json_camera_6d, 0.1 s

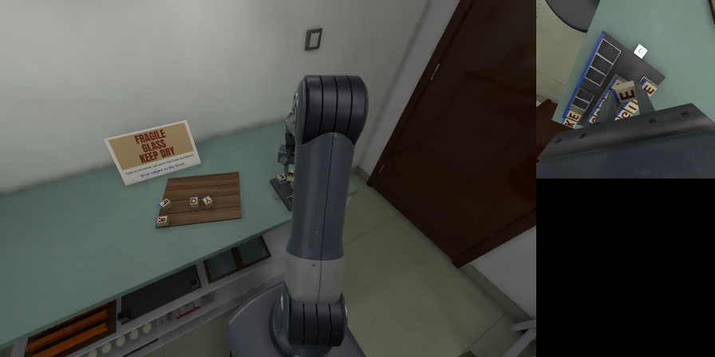R 93 -15 806, 0 68 73, -97 -17 15, 34. Base. Head -26 47. Camera 1522, 0 -69 -73
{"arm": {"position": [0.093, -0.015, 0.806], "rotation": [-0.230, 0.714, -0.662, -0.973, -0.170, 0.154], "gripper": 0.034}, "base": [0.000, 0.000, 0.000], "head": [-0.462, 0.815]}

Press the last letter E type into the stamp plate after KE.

{"arm": {"position": [0.141, -0.014, 0.806], "rotation": [-0.541, 0.617, -0.571, -0.841, -0.397, 0.368], "gripper": 0.024}, "base": [0.000, 0.000, 0.000], "head": [-0.459, 0.815]}
